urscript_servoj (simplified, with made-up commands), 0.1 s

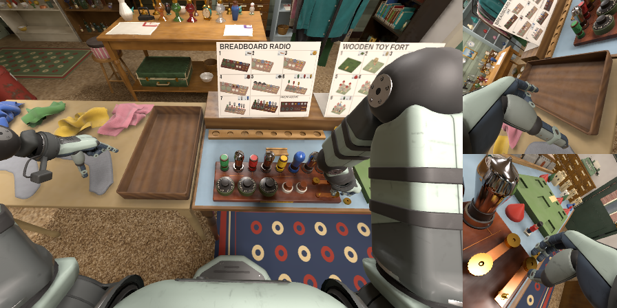R joints 130 1 -5 125 32 2 78, 394 -365 821, 0 0 -100, 13 -99 0, 20, tips 7 23 104, 21 55 105, 4 56 105, -9 36 46. L joints 151 10 -58 117 -62 -18 -54, 402 387 975, 0 0 -100, -86 50 0, 61, tips 12 11 103, 13 -89 104, 5 -36 62, -9 -34 55. Torso joints 671. Base. Camera 126 9 1397, 59 1 -80, 2 -100 1
right: servoj([2.2705, 0.0116, -0.0836, 2.1753, 0.5671, 0.0351, 1.3640])
right: rq_move(193)
right: set_thumb([0.007, 0.023, 0.104])
right: set_index([0.021, 0.055, 0.105])
right: set_middle([0.004, 0.056, 0.105])
right: set_ring([-0.009, 0.036, 0.046])
left: servoj([2.6276, 0.1724, -1.0195, 2.0467, -1.0807, -0.3171, -0.9473])
left: rq_move(62)
left: set_thumb([0.012, 0.011, 0.103])
left: set_index([0.013, -0.089, 0.104])
left: set_middle([0.005, -0.036, 0.062])
left: set_ring([-0.009, -0.034, 0.055])
set_torso([0.671])
set_base([0.000, 0.000, 0.0000])

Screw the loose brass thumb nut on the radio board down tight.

right: servoj([2.3303, 0.0652, -0.1540, 2.2610, 0.4906, 0.2397, 1.1057])
right: rq_move(148)
right: set_thumb([0.010, 0.015, 0.104])
right: set_index([0.021, 0.063, 0.105])
right: set_middle([0.004, 0.064, 0.105])
right: set_ring([-0.009, 0.035, 0.050])
left: servoj([2.6289, 0.1691, -1.0195, 2.0498, -1.0804, -0.3162, -0.9472])
left: rq_move(61)
left: set_index([0.013, -0.090, 0.104])
set_base([0.000, 0.000, -0.0007])
